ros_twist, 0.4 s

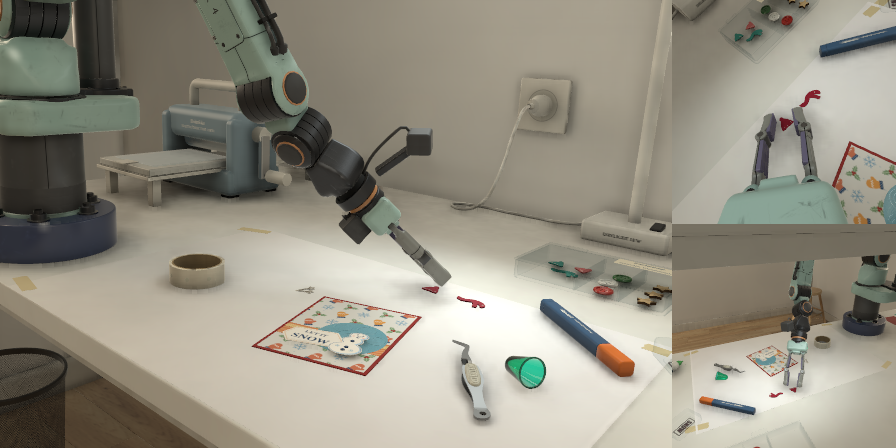R 434 221 29, 42 59 -69, 81 -58 0, 23. Camera 805 -359 250, -64 73 -25, 74 67 4

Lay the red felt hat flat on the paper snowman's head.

twist: {linear: {x: 0.000, y: -0.002, z: -0.018}, angular: {x: 0.00, y: 0.00, z: -0.01}}
gripper: {position: 0.023}
